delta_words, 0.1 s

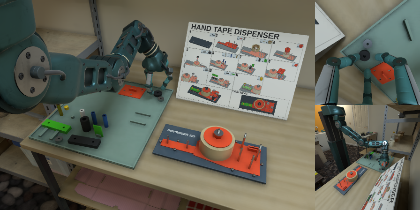R -15 568 811, -2 100 0, -100 -2 -8, 44, tips 0 -30 153, 26 15 152, -26 15 152. Base. Camera 614, -1 63 78, 100 1 0

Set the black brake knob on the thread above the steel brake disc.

R right 7 away 1 tipright 1 open 1t500500500i500500500m500500500 B500500500
